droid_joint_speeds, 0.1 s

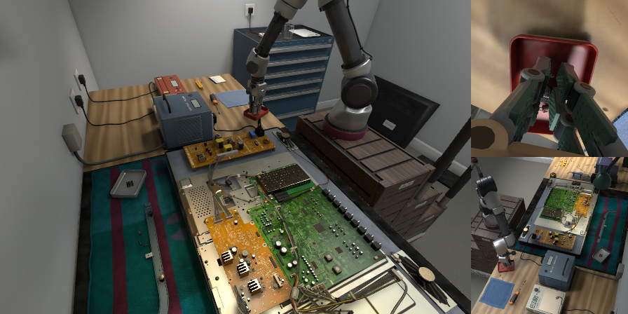R joints 42 27 128 1 25 -58, 526 -415 835, 0 1 -100, 26 -97 -1, 11. Camera 1069 546 1430, -32 -70 -64, -92 40 3

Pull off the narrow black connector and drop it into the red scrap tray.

[0.00, 0.00, 0.00, 0.00, 0.00, 0.00, 0.77]
